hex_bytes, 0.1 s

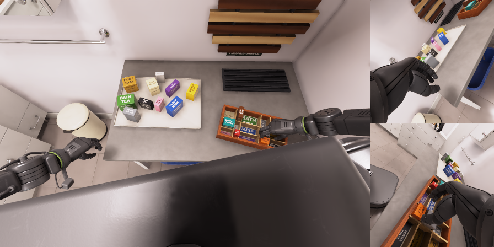R 345 626 219, -2 100 0, -96 -2 26, 42, tips 13 12 105, 21 66 106, 5 66 106, -8 34 51, -18 34 47. L -332 588 149, 4 99 9, -44 10 -89, 12, tips 13 -26 105, 20 -52 105, 6 -51 105, -9 -34 56, -18 -33 50. Base. Head -12 66. Camera 729, 0 91 41, 100 0 0

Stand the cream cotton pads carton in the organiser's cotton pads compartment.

7FF7FC7FA8008008007C28008008007F37FB8008008008008018008168008008007FD802801800800800D98800800800800800800800800800800800800800800800800800800800800
